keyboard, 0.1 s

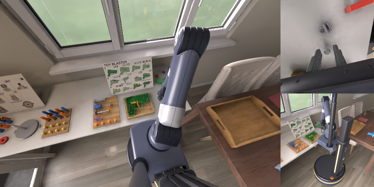R 188 743 378, 1 100 1, 41 1 -91, 32. Base. Head -13 58. Camera 1519, 0 85 53, 100 0 0

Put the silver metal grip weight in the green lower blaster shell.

> x23
